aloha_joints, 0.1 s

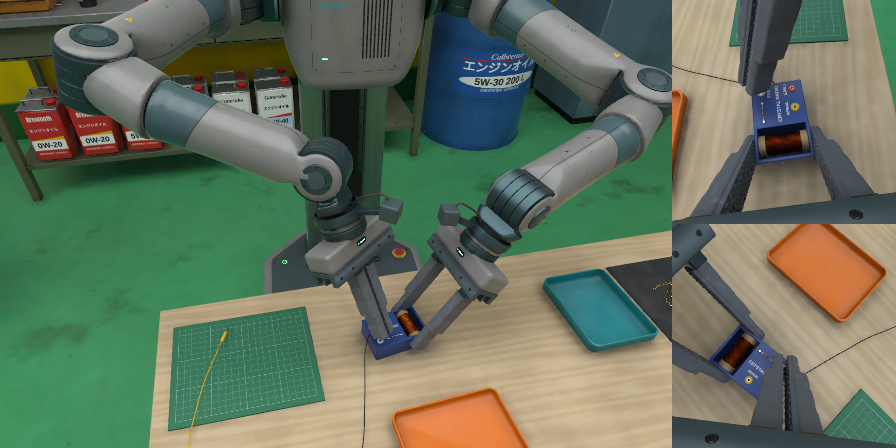R joints 92 27 -106 97 -103 53 -149, 696 -39 63, 31 29 -91, 69 -72 0, 4. L joints 74 32 -87 93 87 -51 -19, 664 17 20, 14 -56 -82, -97 -24 0, 60. Torso joints 664. Camera 1147 -153 648, -76 8 -64, 11 99 0
[1.287, 0.559, -1.527, 1.624, 1.512, -0.886, -0.338, 0.47, 1.613, 0.472, -1.849, 1.686, -1.800, 0.923, -2.596, 0.03, 0.664]

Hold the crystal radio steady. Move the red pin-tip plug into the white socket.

[1.286, 0.558, -1.527, 1.621, 1.513, -0.886, -0.340, 0.39, 1.610, 0.468, -1.848, 1.679, -1.800, 0.921, -2.598, 0.00, 0.664]
